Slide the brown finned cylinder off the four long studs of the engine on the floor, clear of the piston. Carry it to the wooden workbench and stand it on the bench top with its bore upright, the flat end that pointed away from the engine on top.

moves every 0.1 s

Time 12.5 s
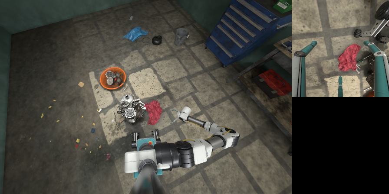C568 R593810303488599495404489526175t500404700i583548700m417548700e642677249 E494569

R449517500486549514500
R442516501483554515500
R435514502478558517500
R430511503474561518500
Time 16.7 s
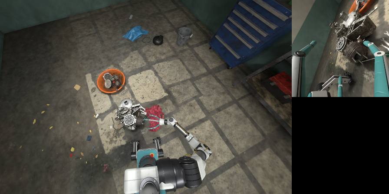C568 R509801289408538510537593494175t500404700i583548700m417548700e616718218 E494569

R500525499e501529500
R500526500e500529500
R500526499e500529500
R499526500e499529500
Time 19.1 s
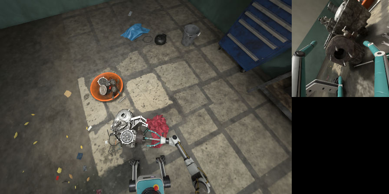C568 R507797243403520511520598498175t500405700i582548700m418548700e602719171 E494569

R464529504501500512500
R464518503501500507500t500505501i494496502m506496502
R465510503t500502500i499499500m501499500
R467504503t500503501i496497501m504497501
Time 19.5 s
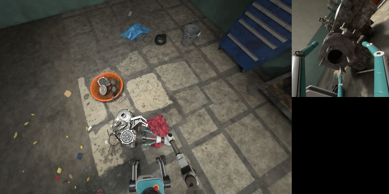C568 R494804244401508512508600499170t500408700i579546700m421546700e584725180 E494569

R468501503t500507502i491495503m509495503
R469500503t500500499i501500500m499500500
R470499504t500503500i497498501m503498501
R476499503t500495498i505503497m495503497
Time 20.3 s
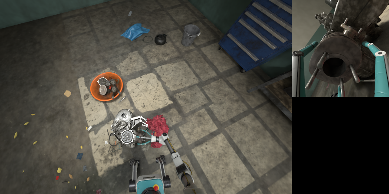C568 R481805245401509511509600499170t500408699i579546700m421546700e576727182 E494569

Rt500503500i498499500m502499500
Rt500506500i496498500m504498500
hold
R500499500t500505500i497498499m503498499
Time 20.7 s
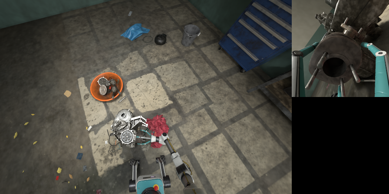C568 R481805245401509511509600499159t500415699i575543700m425543700e576727182 E494569

Rt500506500i497498499m503498499
Ri496498500m504498500
Rt500500501i495497500m505497500
Ri495497500m505497500
Ri495497500m505497500
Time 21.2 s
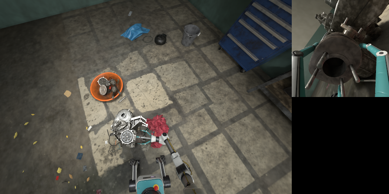C568 R481805245401509511509600499148t500415700i568539699m432539699e576727182 E494569

Rt500500499i495497500m505497500
Rt500499499i495497500m505497500
Rt500499500i495497500m505497500
Ri495497500m505497500
Ri495497500m505497500
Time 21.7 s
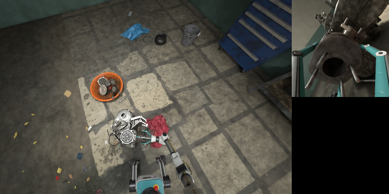C568 R481805246401509511509600499139t500414699i561535699m439535699e576727182 E494569

Ri495497500m501499500
Ri495497500
Rt500505501i493496501m508495501
Rt500519503i477487500m525486501
Rt500531503i462478497m540477497
Rt500535503i457474495m545474496
Rm544473495
Rt500533503m544473495
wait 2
R501498499
R502497499
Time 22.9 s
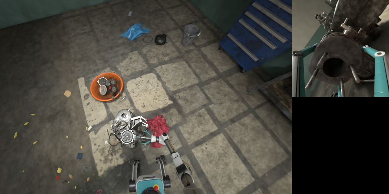C568 R481805246401509511509600499130t500418700i555534699m441535699e576727182 E494569

R506495499
R510493498
R516491498e516497496
R521489497t500530502i459471494m542470495
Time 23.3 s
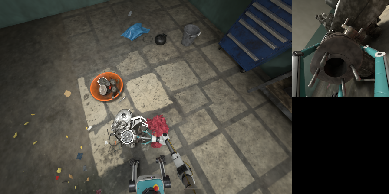C568 R483804245401509512509600498131t500421700i556536700m442538699e579727181 E494569

R526488497
R529488497
R533490496t500528502i457470494m543469495
R535487496
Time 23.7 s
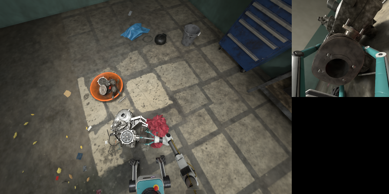C568 R492802243401509512509600498131t500425700i557540699m442542699e585725178 E494569

R537488496
R537489496
R537490496
R536491496
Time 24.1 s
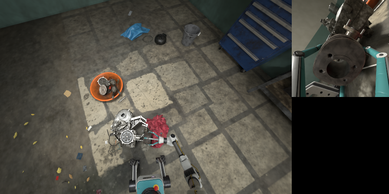C568 R502802242401509512509600498131t500427701i557543699m442545699e591723176 E494569

R536491496
R536490496
R537486497
R535477499e527490497
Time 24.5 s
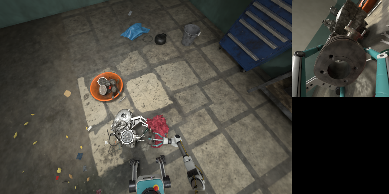C568 R516801240401509512509600498132t500431701i555547698m440547698e596721175 E494569

R525461503501499499500
R513445504501498497500
R501432506501498497500
R493425507501498497500
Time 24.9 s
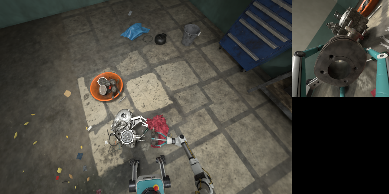C568 R522789241401511510511599498132t500431701i555547698m440547698e608715170 E494569

R489429507501498497500
R489429508501497497500
R488428508501497497500
R488425509501497498500e535471508
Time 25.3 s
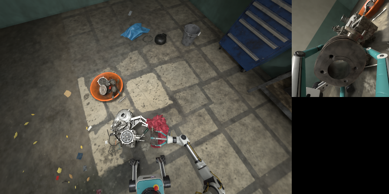C568 R519769243401514507514599498132t500431701i555547698m440547698e620707166 E494569

R486424509501497498500
R485425510501497498500
R484425511501497498500
R483426512501497497500
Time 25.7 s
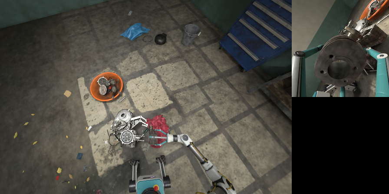C568 R515750246401516505516599499132t500431701i555547698m440547698e630697170 E494569

R482427513501496497500
R482422514501496497500
R481423515501496498500
R480424515501497498500
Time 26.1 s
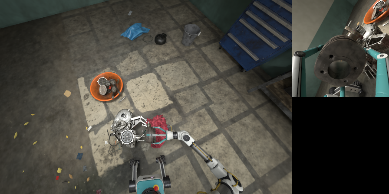C568 R509726251402519500519598499132t500431701i555547698m440547698e636690179 E494569

R479428516501497498500
R478429516501497497500
R479429516502496497500
R479430516502496497500
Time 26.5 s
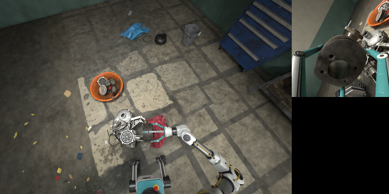C568 R502705256402522496522598500132t500431701i555547698m440547698e637686191 E494569

R479431516502496498500
R480432517501497498500
R482437515501497498500
R485444513501498498500
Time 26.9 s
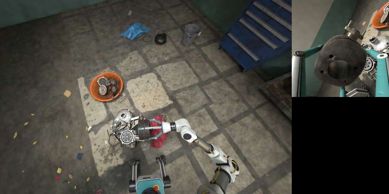C568 R496686261403524492524597501132t500431701i555547698m440547698e633684205 E494569

R488456509501498498500
R492468506
R496479503
hold
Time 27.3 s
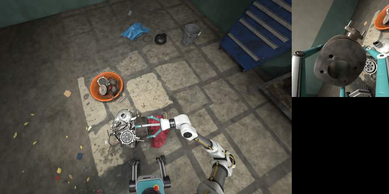C568 R493676263404525490525597502132t500431701i555547698m440547698e630683213 E494569

R500491500
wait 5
R500492498
hold
hold
hold
hold
R500491499
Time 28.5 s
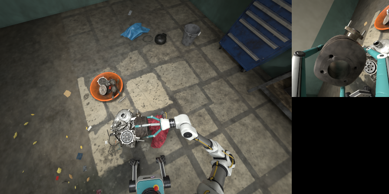C569 R493675264404525490525597502132t500431701i555547698m440547698e630683213 E494569

R500488499502500499500e499495502
R500484498e499491501
R501480498e499486500
R501476497e498482499
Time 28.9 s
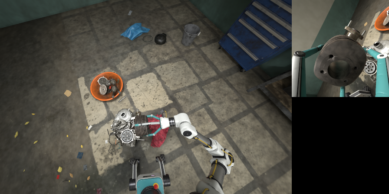C569 R492676266404525490525597503132t500431701i555547698m440547698e629684216 E494569

R500472498502500498500e497478498
R500467498e496473497
R500463498e495469497
R500460498e496467496
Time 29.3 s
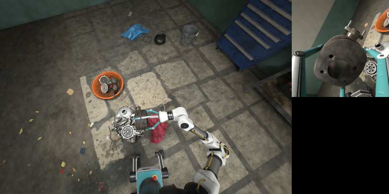C569 R491679276404526490525597504132t500431701i555547698m440547698e627686225 E494569

R500457499e496465497
R500456499e496465497
R500459498e496466496
R500461498e496467495
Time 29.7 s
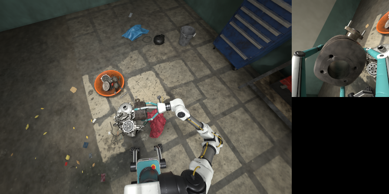C568 R489682295404526490525597504132t500431701i555547698m440547698e624691242 E494569

R500463498e495467495
R501463499e495467494
R501461498e495466495
R501464498e496467495
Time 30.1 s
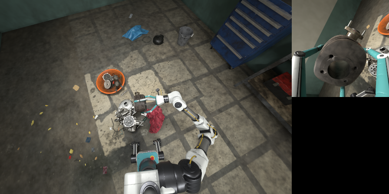C568 R488686311404526490525597504132t500431701i555547698m440547698e620695256 E494569

R500465498e496468495
R500465499e495468496
R500465499e495468495
R500463498e495467495
